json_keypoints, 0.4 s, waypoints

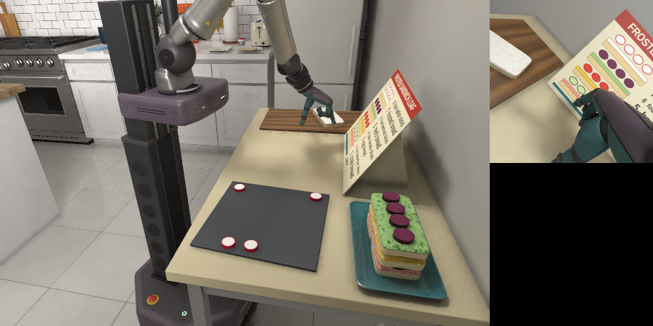R 431 276 99, 0 -1 -100, 89 45 -1, 67, tips 15 -10 124, 15 102 125, 6 43 74, -10 40 66, -21 39 59. Base. Camera 683 -800 522, -40 78 -47, 90 44 -4
{"arm": {"points": [431.4, 277.3, 219.0, 392.0, 256.8, 99.4, 469.9, 295.9, 98.7], "thumb": [14.7, -9.6, 123.6], "index": [15.2, 101.9, 125.0], "middle": [5.9, 43.3, 74.0], "ring": [-10.1, 40.3, 66.0], "little": [-21.3, 39.3, 59.4]}, "base": [0.0, 0.0, 0.000]}

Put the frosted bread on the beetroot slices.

{"arm": {"points": [412.1, 439.9, 208.2, 374.2, 417.5, 88.3, 450.2, 460.8, 88.1], "thumb": [14.7, -9.8, 124.3], "index": [15.2, 102.6, 125.2], "middle": [5.9, 43.3, 73.2], "ring": [-10.1, 40.3, 65.5], "little": [-20.6, 39.3, 58.6]}, "base": [-0.1, -0.2, 0.000]}
